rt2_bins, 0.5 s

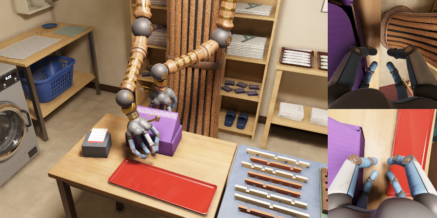R 682 39 56, 13 48 -87, 84 -52 -16, 45, tips 0 -32 179, 33 0 179, 0 33 179, -32 -1 179. L 412 2 107, -25 -2 -97, -64 -75 18, 46, tips 0 32 179, 34 -1 180, 2 -33 179, -32 0 179. Base. Camera 1697 537 1026, -78 -32 -54, -38 92 0

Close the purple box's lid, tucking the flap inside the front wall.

0 128 128 128 128 128 128 196 128 128 128 128 128 128 128 128 128 128 129 128 132 128 129 127 149 128 196 128 128 128 127 129 127 128 128 128 128 128 128 128 128 128
